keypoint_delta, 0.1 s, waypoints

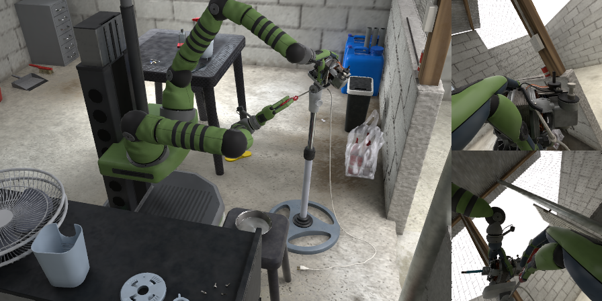R 236 851 1622, 81 -29 51, 31 -52 -80, 11, tips 7 33 147, 22 51 142, 6 68 143. L 419 773 1700, 38 88 29, -64 47 -61, 83, tips 15 8 143, 23 -94 143, 5 -86 143. Camera 1712, -2 56 83, 100 3 0

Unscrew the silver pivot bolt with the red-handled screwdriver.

R496492506512500480507519495t505526496i500500500m500473487 L500496500508494509490508491t501466501i498515502m501519494
